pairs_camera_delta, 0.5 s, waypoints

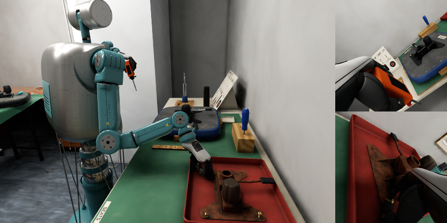R 130 243 756, 4 94 33, 58 24 -78, 6, tips 17 32 106, 18 62 108, 7 43 74. L -267 -292 1366, 26 92 29, -96 22 17, 36, tips 16 -22 124, 21 -73 126, 5 -74 125. Base. Camera 492, -5 -95 -32

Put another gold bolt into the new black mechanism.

R: position x=-1 y=+3 z=+1 rotation rx=-0.2 ry=+0.0 rz=+0.2 grip=-6 thumb thumb_x=+0 thumb_y=+4 thumb_z=+0 index index_x=+1 index_y=-6 index_z=+0 middle middle_x=+0 middle_y=+0 middle_z=+0 | L: position x=+0 y=-1 z=-1 grip=-15 thumb thumb_x=+4 thumb_y=-30 thumb_z=-10 index index_x=-1 index_y=+22 index_z=-7 middle middle_x=+0 middle_y=+7 middle_z=-3
